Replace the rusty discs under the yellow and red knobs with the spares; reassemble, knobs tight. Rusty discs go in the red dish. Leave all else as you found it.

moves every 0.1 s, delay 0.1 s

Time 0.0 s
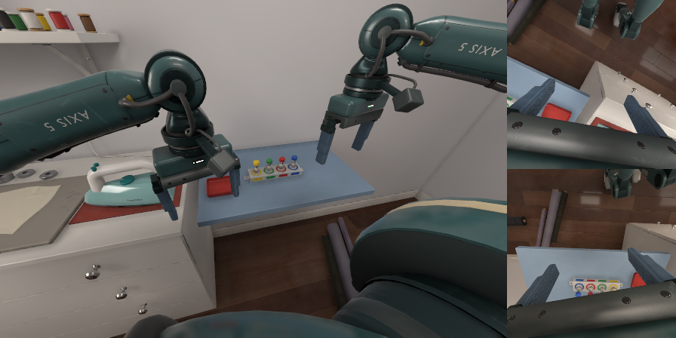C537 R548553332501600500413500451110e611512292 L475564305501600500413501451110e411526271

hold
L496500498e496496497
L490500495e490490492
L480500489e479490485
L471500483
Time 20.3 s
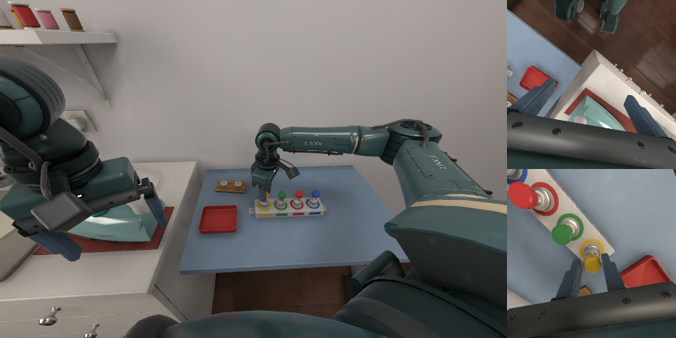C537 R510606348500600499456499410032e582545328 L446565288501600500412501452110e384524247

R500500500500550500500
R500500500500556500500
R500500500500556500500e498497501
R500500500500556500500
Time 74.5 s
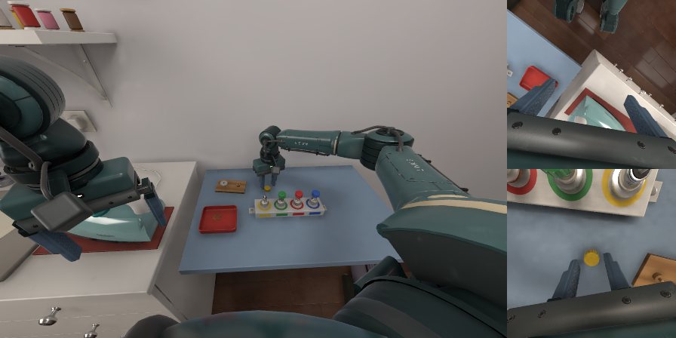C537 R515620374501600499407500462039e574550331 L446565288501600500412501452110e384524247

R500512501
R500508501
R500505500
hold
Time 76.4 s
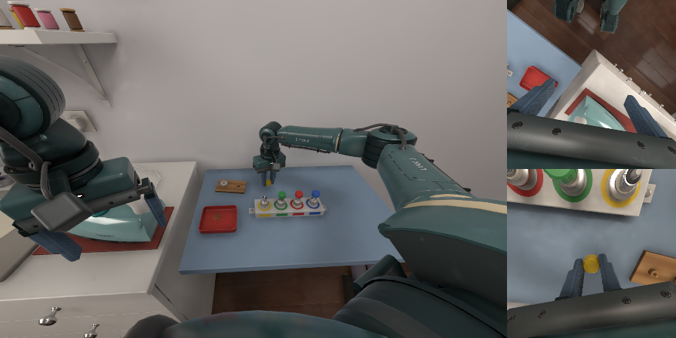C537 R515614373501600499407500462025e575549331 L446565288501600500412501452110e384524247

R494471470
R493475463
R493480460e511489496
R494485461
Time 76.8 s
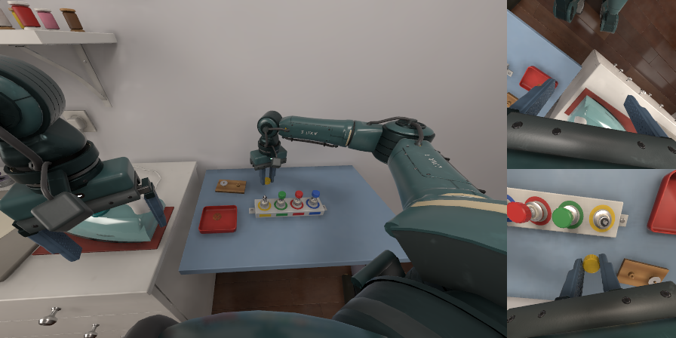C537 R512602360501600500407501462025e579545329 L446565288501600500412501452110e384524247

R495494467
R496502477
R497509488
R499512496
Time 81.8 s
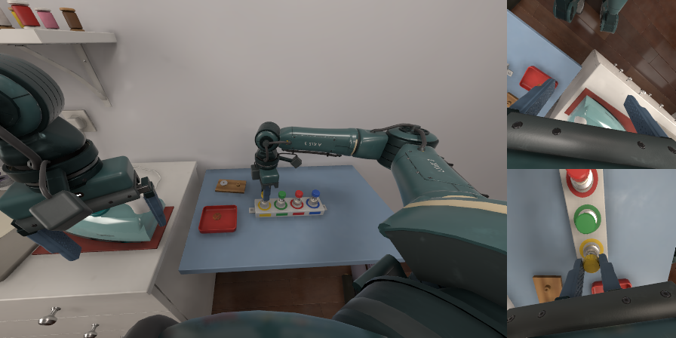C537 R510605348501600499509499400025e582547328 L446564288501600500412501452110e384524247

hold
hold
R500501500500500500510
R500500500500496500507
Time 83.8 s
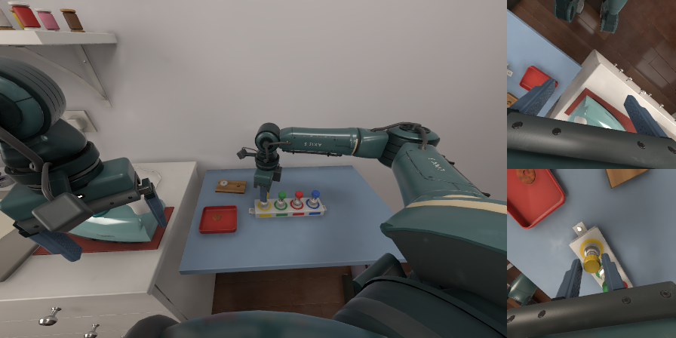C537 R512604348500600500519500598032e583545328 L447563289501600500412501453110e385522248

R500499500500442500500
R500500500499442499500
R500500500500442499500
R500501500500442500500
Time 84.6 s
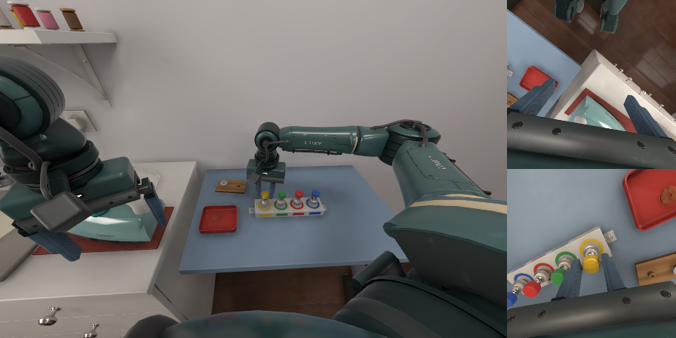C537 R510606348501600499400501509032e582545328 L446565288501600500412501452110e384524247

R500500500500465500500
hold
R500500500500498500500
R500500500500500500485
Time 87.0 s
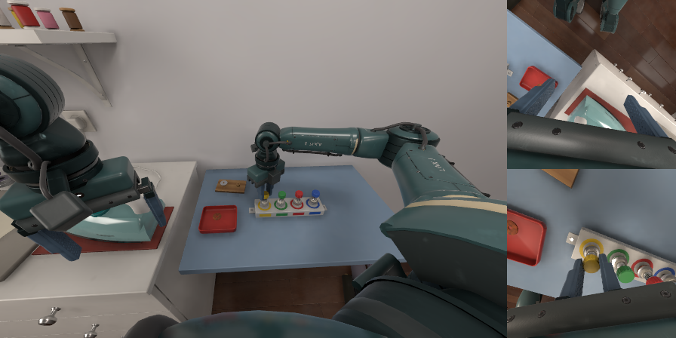C537 R510606348500600499585500552025e582547328 L446565288501600500412501452110e384524247

R500500500500558500500
R500500500500558500500
R500500500500558500500e498498501
R500500500500558500500
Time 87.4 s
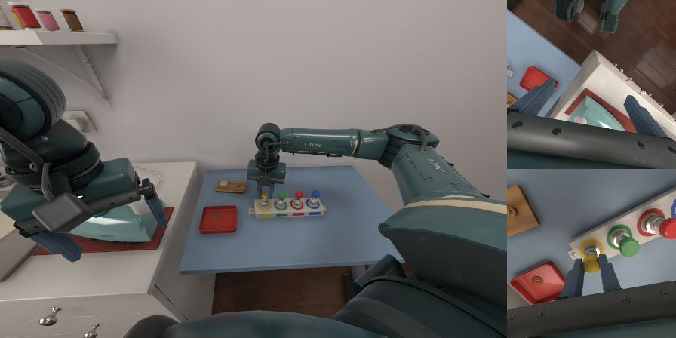C537 R512604348500600499596500471025e583545328 L447563289501600500412501453110e385522248

R500500500500558500500
R500500500500558500500
R500500500500558499500
R500500500500554499500
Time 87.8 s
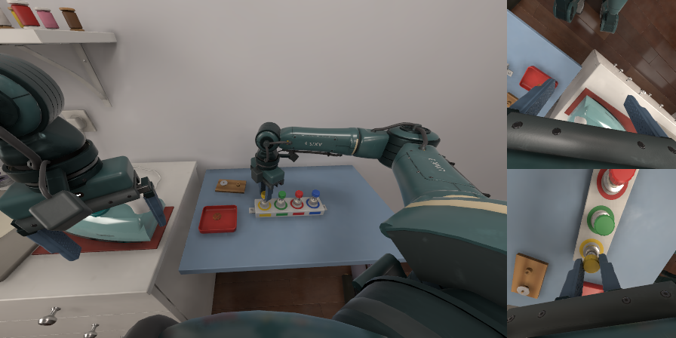C537 R510606348500600499544499410025e582547328 L446564288501600500412501452110e384524247

R500500500500535500500
R500500500500514500500
hold
hold
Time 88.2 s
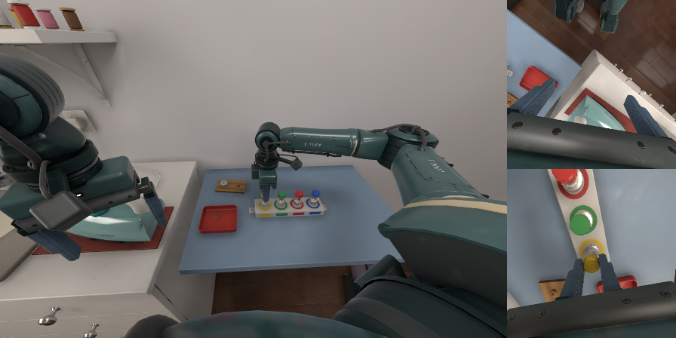C537 R510606348501600499503499400025e582548328 L446564288501600500412501452110e384524247

R499500500500500500510
R499500500500500500508
hold
hold
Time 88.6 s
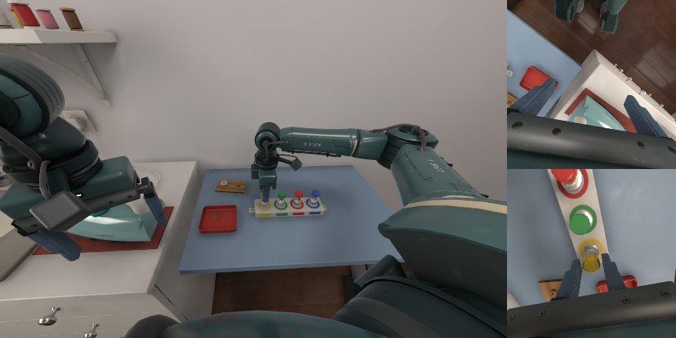C537 R510606348501600499503499400033e582548328 L446564288501600500412501452110e384524247

R500500500500496500500
R500500500500476500500
R500500500500455500500e501495500
R500500500500445500500
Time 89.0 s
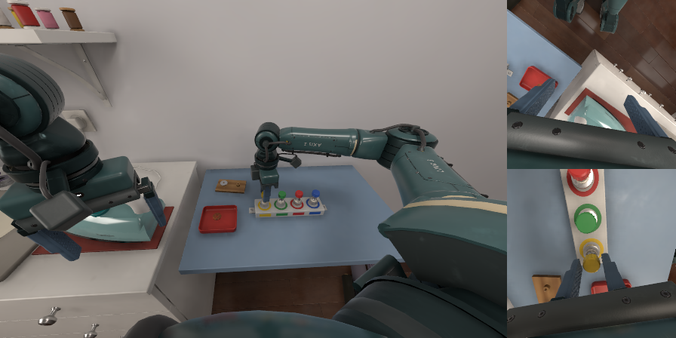C537 R510606348501600499526499403033e582548328 L446564288501600500412501452110e384524247

R501500500500443500500
R501500500500442500500
R500500500500442500500
R500500500500442500500
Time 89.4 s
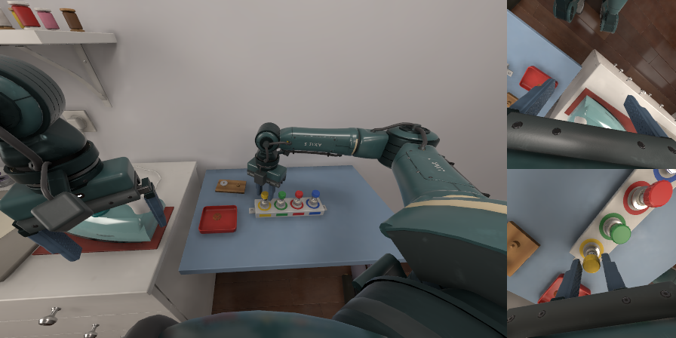C537 R510606348500600499588499453033e582547328 L446565288501600500412501452110e384524247

R500500500500442500500
R500500500500442500500e501496500
R500500500500442500500
R500500500500442500500
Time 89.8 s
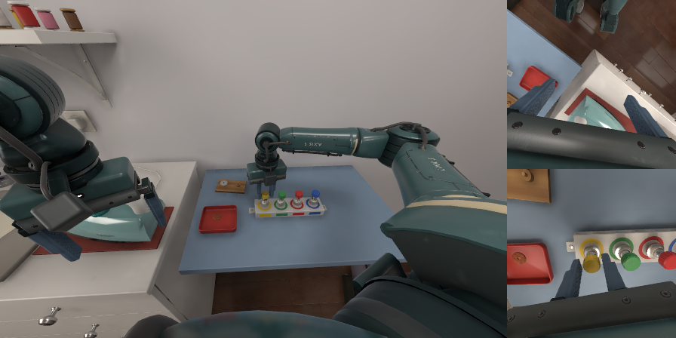C537 R510606348500600499594500534033e582546328 L446565288501600500412501452110e384524247

R500500500500443500500
R500500500500443500500
R500500500500442500500
R500500500500442500500e500498500
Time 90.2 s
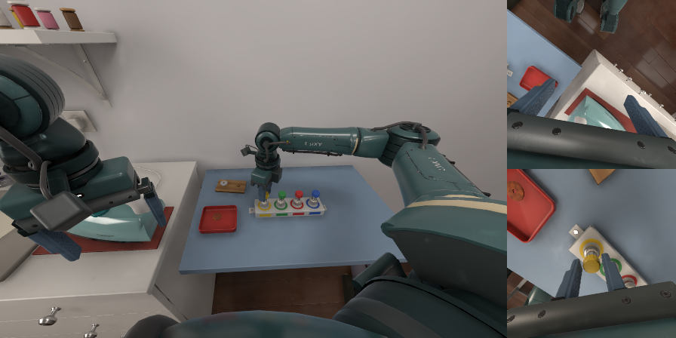C537 R510606348500600499539500592033e582546328 L446565288501600500412501452110e384524247

R500500500500442500500
R500500500500442500500
R500500500500442500500
R500500500500442500500e498496501
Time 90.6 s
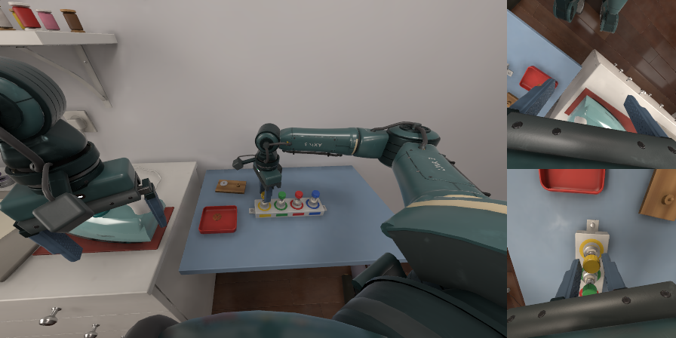C537 R512604348500600499458501591033e583544328 L447563289501600500412501453110e385522248

R500500500500442499500
R500499500500442499500
R500499500499442500500
R500500500499442500500
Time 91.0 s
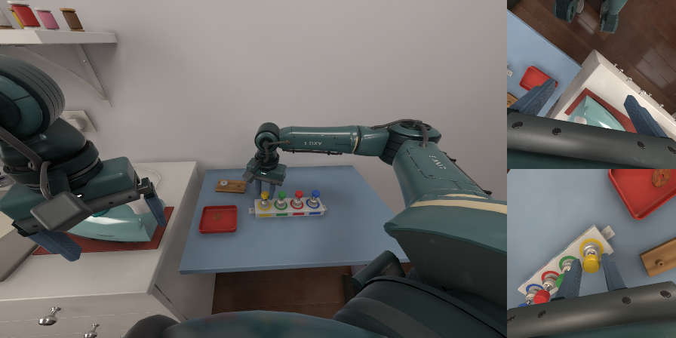C537 R510606348501600500404501529033e582545328 L446565288501600500412501452110e384524247

R500501500500446500500
R500500500500465500500
R500500500
hold
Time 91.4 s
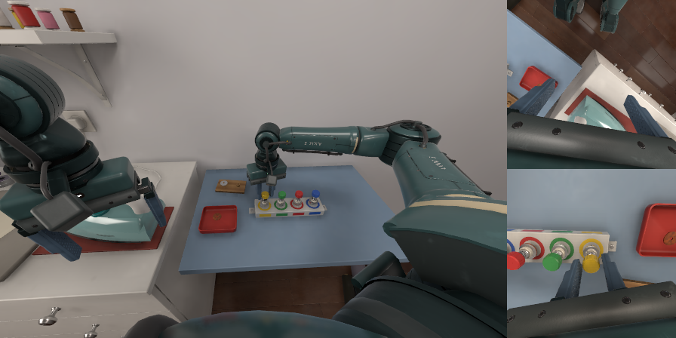C537 R510606348500600499405500468033e582545328 L446565288501600500412501452110e384524247

R500500500500500500485
hold
hold
hold
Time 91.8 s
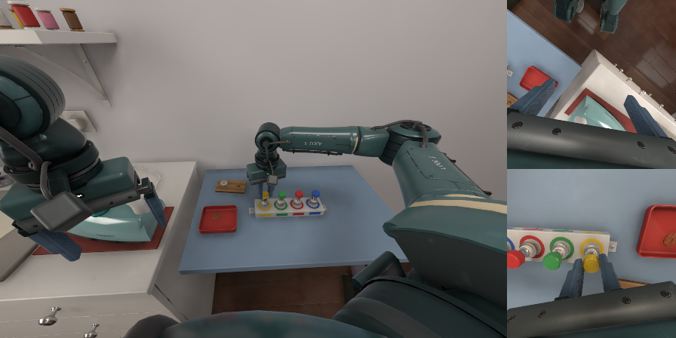C537 R510606348501600499405500468025e582545328 L446565288501600500412501452110e384524247

R500500500500504500500
R500500500500523500500
R500500500500545500490e501497500
R500500500500556500500
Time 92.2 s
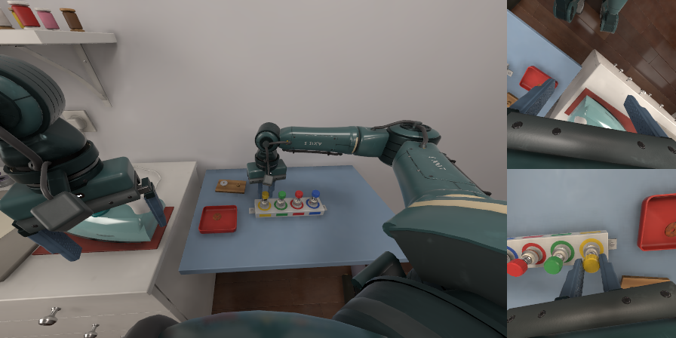C537 R510606348501600499401501489025e582546328 L446565288501600500412501452110e384524247

R500500500500558500500
R500500500500558500500
R500500500500558500500
R500500500501558500500
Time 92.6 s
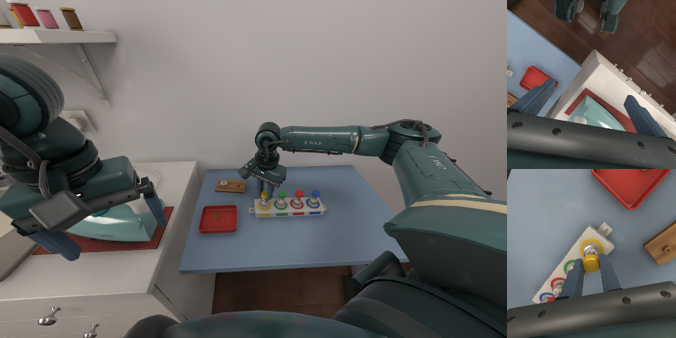C537 R510606348500600499425501566025e582545328 L446564288501600500412501452110e384524247

R500500500501558500500
R499500500501558500500e501497500
R499500500501558500500
R499500500501558500500
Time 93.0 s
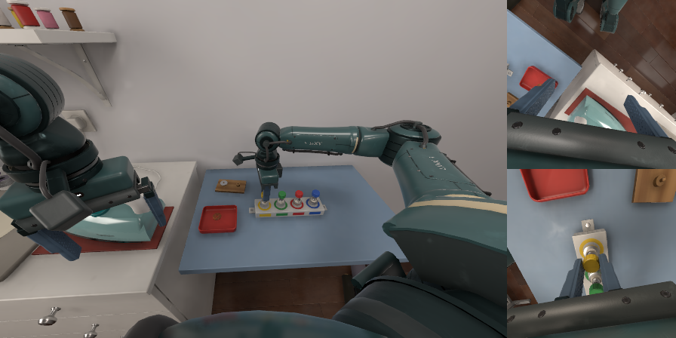C537 R510606348500600499498501600025e582546328 L446564288501600500412501452110e384524247

R500500500501558500500
R500500500501558500500
R500500500501558500500
R500500500501558499500
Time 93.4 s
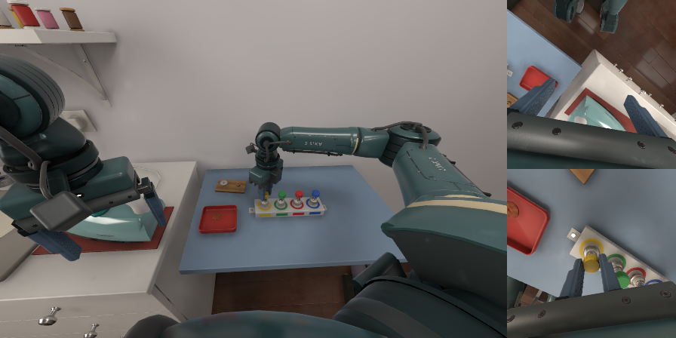C537 R510606348500600499573501568025e582546328 L446565288501600500412501452110e384524247

R500500500501557499500e498498501
R500500500501558499500
R500500500500558499500
R500500500500558499500
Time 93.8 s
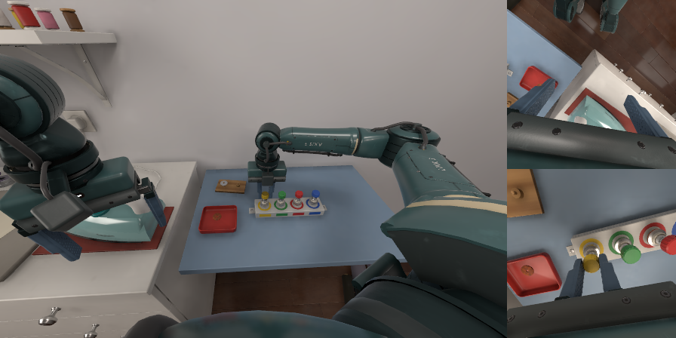C537 R510606348500600499600500492025e582546328 L446565288501600500412501452110e384524247

R500500500500558499500
R500500500500558499500e498499501
R500500500500558499500
R500500500500558499500
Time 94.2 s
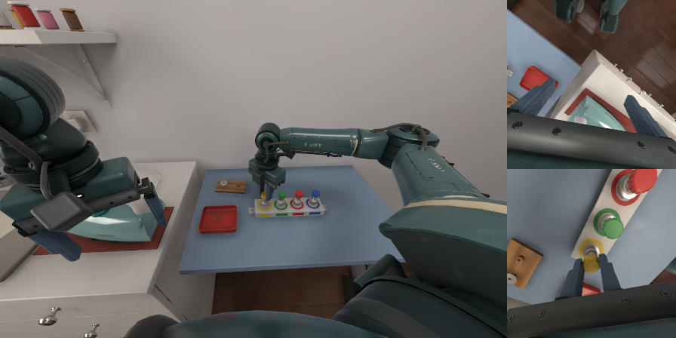C537 R510606348500600499561499421025e582547328 L446565288501600500412501452110e384524247

R500500500500554500500
R500500500500535500500
hold
hold
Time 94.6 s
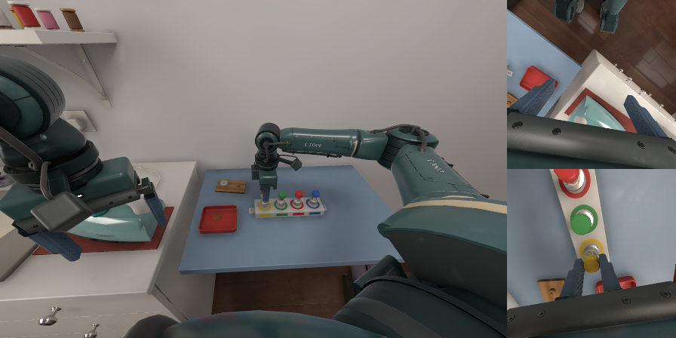C537 R510606348500600499504499400025e582548328 L446565288501600500412501452110e384524247

R500500500500500500500
R500500500500500500510
R500500500500500500507
hold
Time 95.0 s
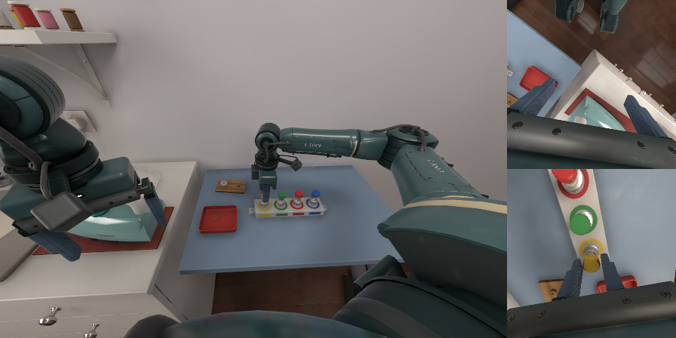C537 R510606348500600499504499400034e582548328 L446565288501600500412501452110e384524247

hold
R500500500500496500500
R500500500500477500500
R500500500500456500500e498496501
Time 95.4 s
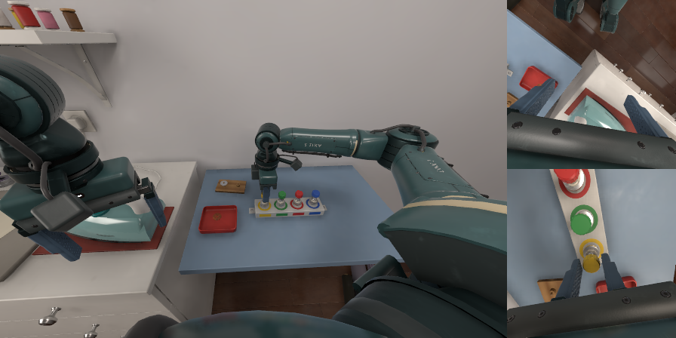C537 R510606348500600499509499400032e582548328 L446565288501600500412501452110e384524247

R500500500500445499500
R500500500500442500500
R500500500500442500500
R500500500500442500500
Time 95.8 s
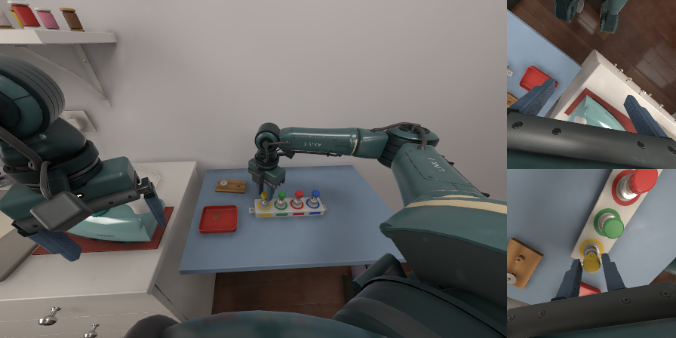C537 R510606348500600499577499436032e582547328 L446565288501600500412501452110e384524247

R500500500500442500500
R500500500500442500500e500498500
R500500500500442500500
R500500500500442500500
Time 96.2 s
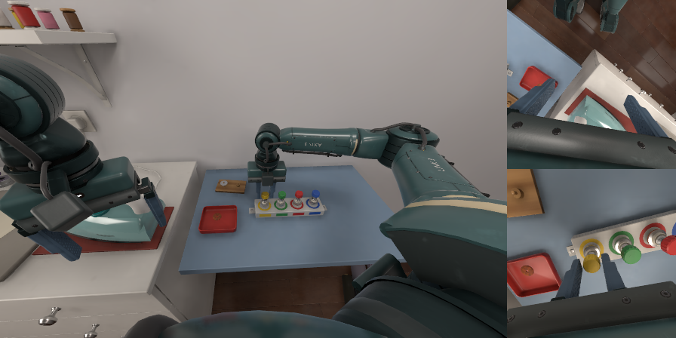C537 R510606348500600500599500514032e582547328 L446565288501600500412501452110e384524247

R500501500500442500500
R500500500500443500500e501496500
R500500500500442500500
R500499500500442500500
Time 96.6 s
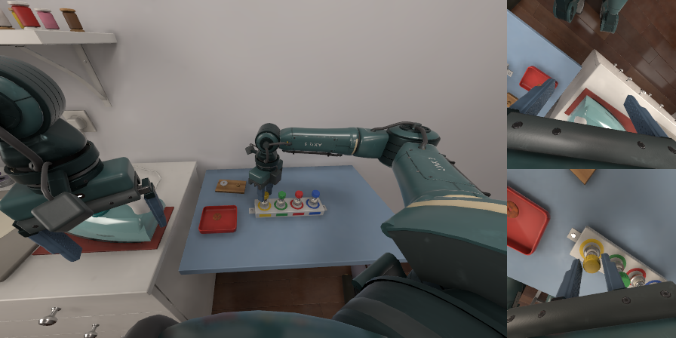C537 R510606348500600500557500582032e582546328 L446565288501600500412501452110e384524247

R500500500500442499500
R500500500500442499500
R500500500499442500500
R500500500499442500500
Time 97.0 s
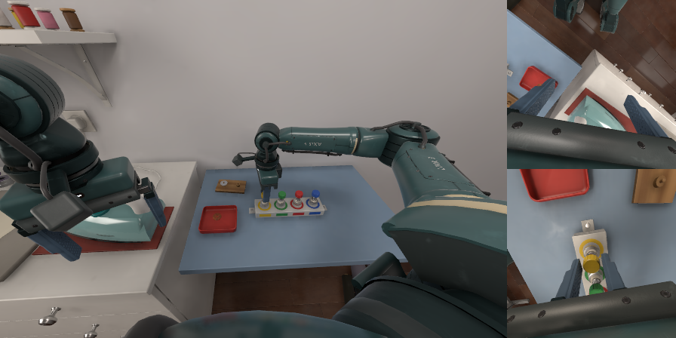C537 R510606348501600500477500597032e582546328 L446565288501600500412501452110e384524247

R500500500500442500500e501495500
R500500500500442500500
R500500500500442500500
R500500500499442500500
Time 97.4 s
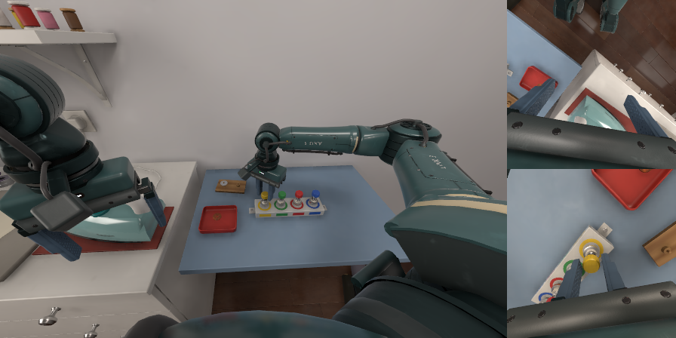C537 R510606348501600500412501548032e582545328 L446565288501600500412501452110e384524247

R500500500499442500500
R500500500500446500500
R500500500500466500500
R500500500500487500500
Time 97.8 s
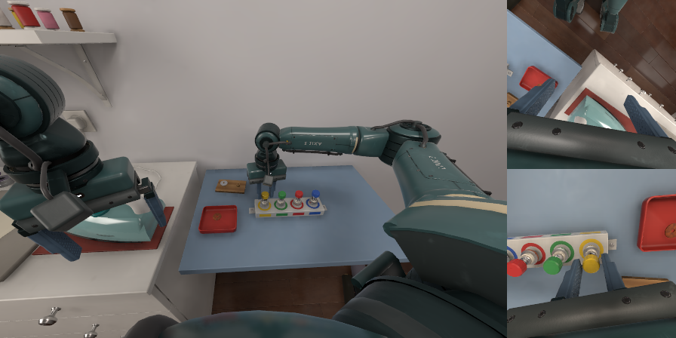C537 R510606348500600499404500473032e582545328 L446565288501600500412501452110e384524247

hold
R500500500500500500485
hold
hold
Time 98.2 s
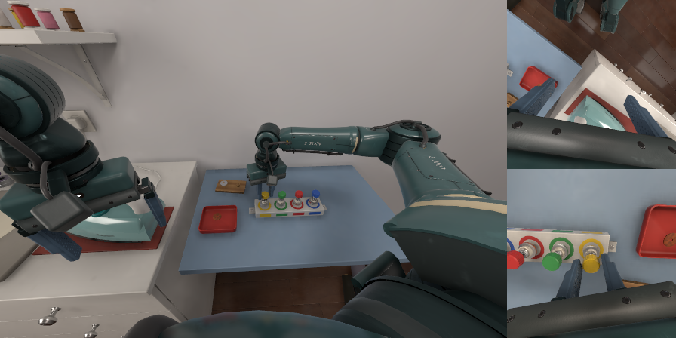C537 R510606348500600499405500468027e582545328 L446565288501600500412501452110e384524247

hold
R500500500500504500500
R500500500500523500492
R500500500500544500500e501497500
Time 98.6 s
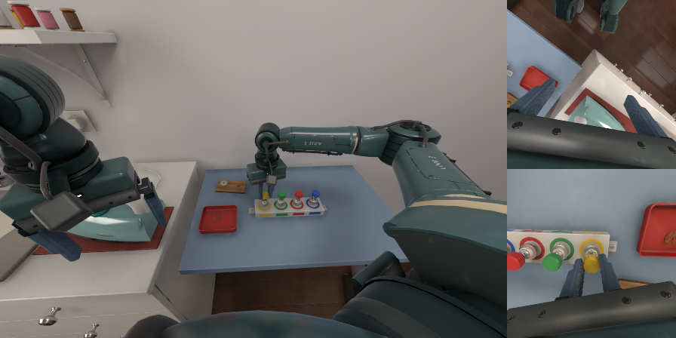C537 R510606348501600499404500473025e582545328 L446565288501600500412501452110e384524247

R500500500501555500500
R500500500501558500500
R500500500500558500500
R500500500500558500500
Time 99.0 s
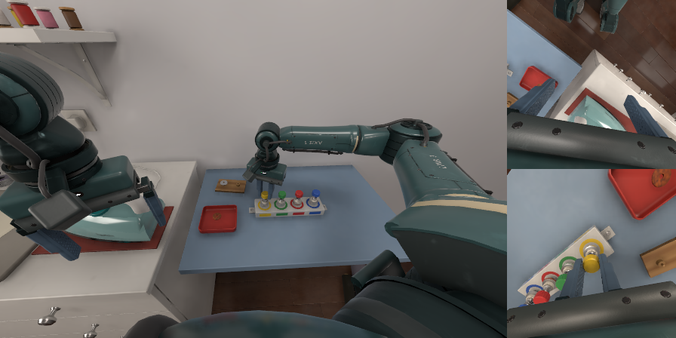C537 R510606348501600499413501549025e582545328 L446564288501600500412501452110e384524247

R500500500501558500500
R500500500501555500500
R500500500501543500500e500498500
R500500500501529500500
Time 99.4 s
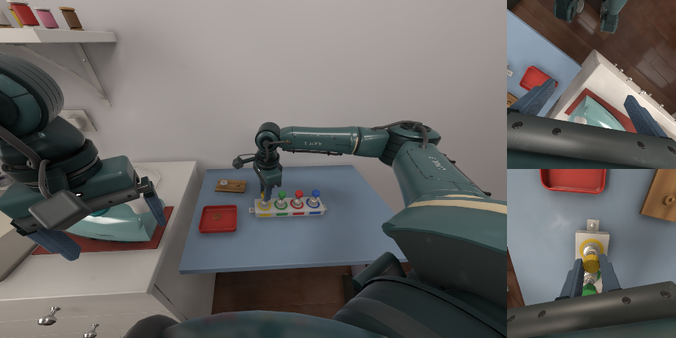C537 R510606348500600499474501597025e582546328 L446564288501600500412501452110e384524247

R500500500501521500500
R500500500501519500500
R500500500501519500500
R500500500501521500500
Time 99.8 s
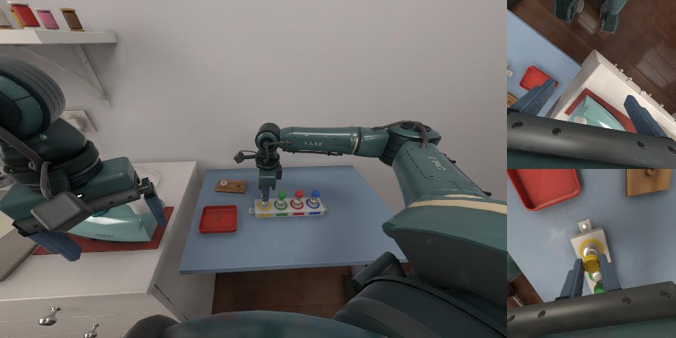C537 R510606348500600499505501600025e582546328 L446565288501600500412501452110e384524247

R500500500501534500500
R500500500501548499500
R500500500501556499500
R500500500501558499500e498499501
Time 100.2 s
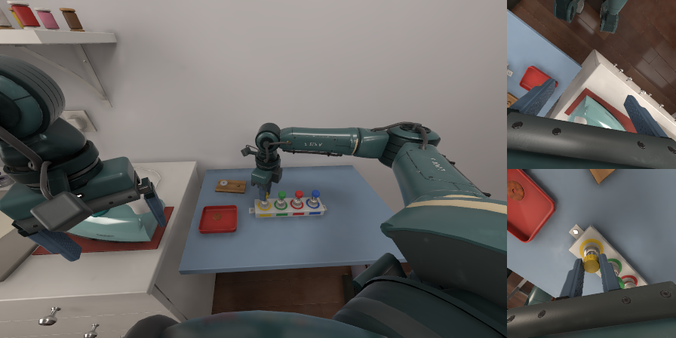C537 R510606348500600499557501582025e582546328 L446565288501600500412501452110e384524247

R500500500500558499500
R500500500500558499500
R500500500500558499500
R500500500500558499500e498499501
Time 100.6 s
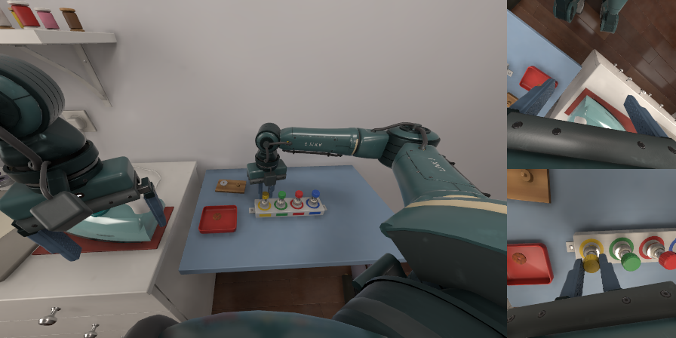C537 R510606348500600499599500513025e582547328 L446565288501600500412501452110e384524247

R500500500500558499500
R500500500500558499500
R500500500500558499500
R500500500500558499500
